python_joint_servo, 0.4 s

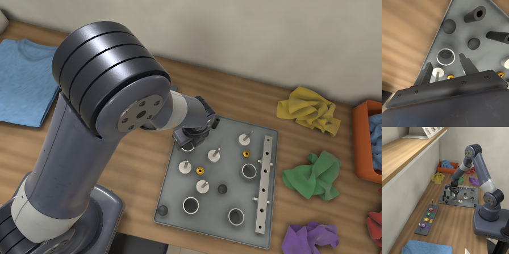R joints 34 45 100 1 35 -85, 397 -225 79, 0 1 -100, 77 -64 0, 68. Torso joints 581. Base. Camera 140 -228 812, 39 1 -92, 28 -95 11
arm.servo_j([0.594, 0.784, 1.742, 0.013, 0.618, -1.476])
arm.gripper.move(0.068)
torso.move(0.581)
base.move(0.000, 0.000, 0.000)

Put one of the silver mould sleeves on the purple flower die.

arm.servo_j([0.595, 0.827, 1.738, 0.014, 0.579, -1.477])
